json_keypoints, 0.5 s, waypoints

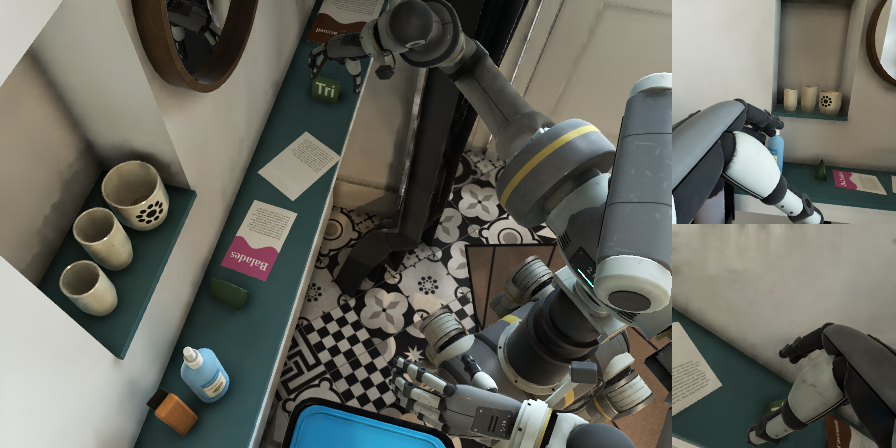R 308 -549 142, 14 -11 -99, 61 -77 17, 74, tips 13 -5 105, 20 80 107, 5 83 105, -8 34 55, -17 33 50. L 492 6 259, -3 -82 -58, -88 30 -38, 81, tips 13 10 103, 18 -89 104, 3 -89 105, -11 -90 102, -24 -88 86. Camera 696 116 954, -25 -42 -87, -86 51 0
{"right": {"points": [292.1, -536.2, 260.1, 279.5, -512.4, 134.0, 337.3, -585.2, 149.7], "thumb": [12.8, -5.1, 104.6], "index": [20.0, 80.4, 106.9], "middle": [5.2, 83.2, 105.3], "ring": [-8.3, 33.8, 55.5], "little": [-17.4, 33.2, 50.1]}, "left": {"points": [495.9, 104.4, 327.5, 448.2, 21.3, 239.6, 536.4, -8.6, 277.5], "thumb": [12.6, 10.3, 103.3], "index": [17.8, -89.0, 104.3], "middle": [3.3, -89.5, 105.3], "ring": [-10.6, -90.1, 102.1], "little": [-23.6, -87.9, 85.7]}}

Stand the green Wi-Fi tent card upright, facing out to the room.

{"right": {"points": [361.9, -557.8, 194.3, 283.6, -562.9, 92.0, 345.5, -634.6, 92.0], "thumb": [12.8, -4.8, 104.4], "index": [20.4, 83.9, 105.5], "middle": [5.2, 83.8, 105.3], "ring": [-7.6, 33.9, 55.4], "little": [-18.0, 33.2, 49.5]}, "left": {"points": [496.1, 104.3, 327.4, 448.3, 21.3, 239.5, 536.5, -8.7, 277.3]}}
